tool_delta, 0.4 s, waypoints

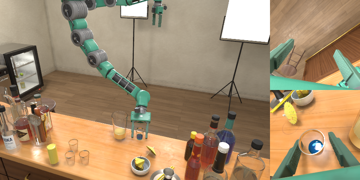R 40 704 861, -7 60 -80, -100 0 8, 65. L 182 227 1702, 0 100 0, 32 0 -95, 104. Base. Camera 727, 1 44 90, 100 -2 0

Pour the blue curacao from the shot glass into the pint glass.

R500500500499499501460 L500500500 B500500500
